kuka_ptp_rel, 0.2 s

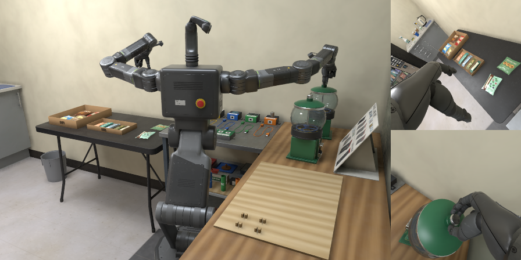R joints 107 71 -89 43 91 -70 -16, 478 -701 335, -1 0 -100, 97 -24 -1, 23, tips 14 27 124, 24 65 125, 6 64 125, -10 40 65, -21 39 59. L joints 108 68 -79 106 65 -115 82, 428 428 404, 0 0 -100, -54 -84 0, 96, tips 15 12 123, 24 -104 125, 6 -106 125, -10 -40 66, -21 -39 60. Torso joints 388. Base. Camera -1524 -365 718, 92 21 -33, 22 -98 -2

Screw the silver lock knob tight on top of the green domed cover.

R: PTP_REL {A1 1.07, A2 1.36, A3 -2.32, A4 8.29, A5 -12.55, A6 -0.48, A7 24.73}
R: GRIP(6.6)
R: SET_thumb({thumb_x 0.9, thumb_y 8.6, thumb_z -3.8})
R: SET_index({index_x -1.0, index_y -4.7, index_z -1.2})
R: SET_middle({middle_x -0.5, middle_y -4.9, middle_z -1.7})
R: SET_ring({ring_x 0.0, ring_y 0.0, ring_z -1.4})
R: SET_little({little_x 0.5, little_y 0.5, little_z -1.3})
